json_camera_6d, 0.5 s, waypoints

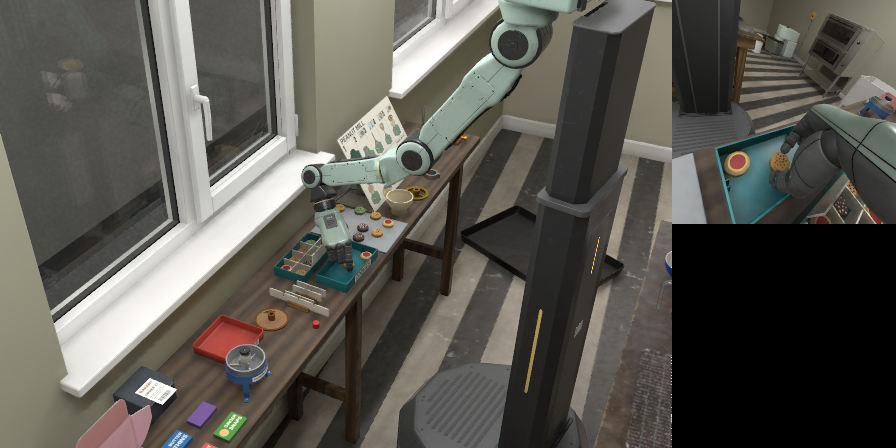R 33 108 2180, 21 79 57, 17 55 -82, 20, tips 19 29 149, 20 83 150, 8 53 78, -14 50 69. Camera 1321, -1 -83 -55
{"arm": {"position": [0.033, 0.108, 2.180], "rotation": [0.963, -0.268, 0.016, 0.166, 0.547, -0.821], "gripper": 0.020, "thumb": [0.019, 0.029, 0.149], "index": [0.020, 0.083, 0.150], "middle": [0.008, 0.053, 0.078], "ring": [-0.014, 0.050, 0.069]}}

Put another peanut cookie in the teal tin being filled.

{"arm": {"position": [0.033, 0.105, 2.178], "rotation": [0.963, -0.268, 0.016, 0.166, 0.547, -0.821], "gripper": 0.024, "thumb": [0.019, 0.026, 0.149], "index": [0.019, 0.085, 0.150], "middle": [0.008, 0.052, 0.087], "ring": [-0.013, 0.049, 0.078]}}
